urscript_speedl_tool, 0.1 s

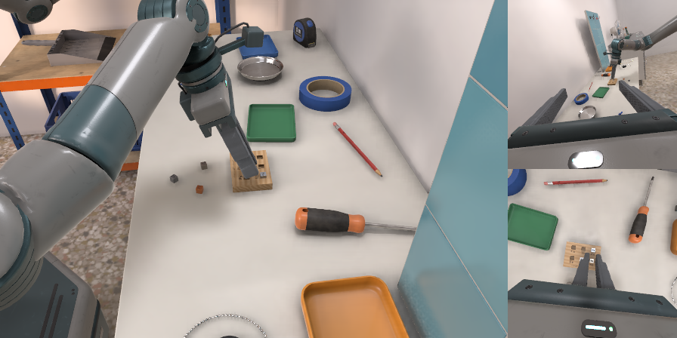R -17 432 531, 33 94 3, 10 0 -100, 15. L -190 211 1028, 56 14 -82, -83 18 -53, 128. Camera 473, -1 64 77, 100 2 0

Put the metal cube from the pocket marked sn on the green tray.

speedl(in_tool([-0.007, 0.001, 0.017, 0.00, 0.00, 0.00]), a=5) # right
rq_move(225) # right
speedl(in_tool([0.000, 0.000, 0.000, 0.00, 0.00, 0.00]), a=5) # left
rq_move(0) # left
